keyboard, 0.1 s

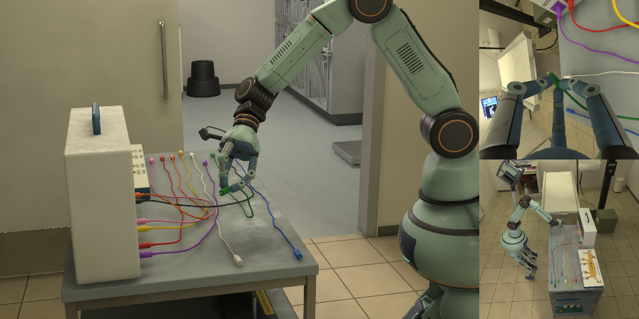R -32 475 1306, -25 66 -71, 43 73 53, 10, tips 0 -19 147, 8 4 146, -10 4 146. Base. Camera 621, 0 30 95, 100 1 0

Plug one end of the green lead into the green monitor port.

> a14 w11 k1 e4 l1 x10
